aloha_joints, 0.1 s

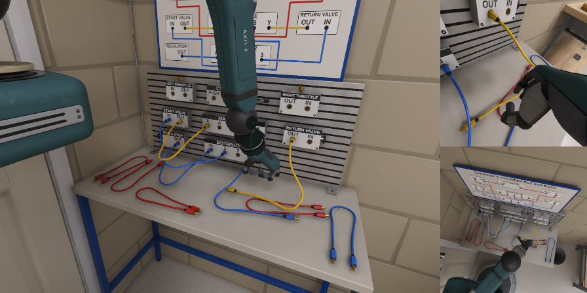R joints 27 63 106 -19 46, 546 -205 99, 23 37 -90, 44 -86 -25, 13, tips 18 27 106, 17 67 107, 6 44 74. Torso joints 787. Camera -61 -391 466, 82 42 -39, 47 -88 2
[0.464, 1.103, 1.855, -0.337, 0.804, 0.14, 0.018, 0.027, 0.106, 0.017, 0.067, 0.107, 0.006, 0.044, 0.074, 0.787]

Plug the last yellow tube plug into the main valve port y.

[0.446, 1.136, 1.839, -0.393, 0.660, 0.14, 0.017, 0.027, 0.106, 0.017, 0.067, 0.107, 0.006, 0.043, 0.074, 0.787]
